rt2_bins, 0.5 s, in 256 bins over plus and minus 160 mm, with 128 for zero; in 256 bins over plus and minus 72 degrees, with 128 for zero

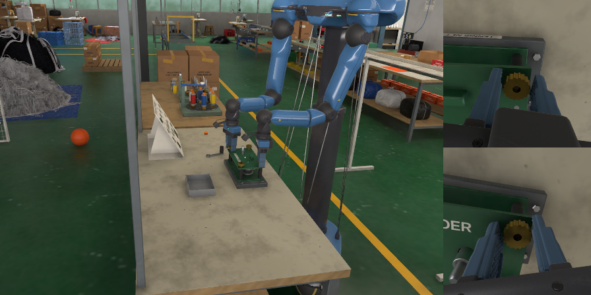R 439 -201 909, 0 0 -100, -18 -98 0, 36. L 464 30 910, 0 0 -100, 62 78 0, 36. Base. Camera 1689 1078 1621, -63 -68 -37, -74 67 3

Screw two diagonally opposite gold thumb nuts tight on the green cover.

0 128 128 129 128 128 124 255 128 128 128 128 128 125 255 128 128 128
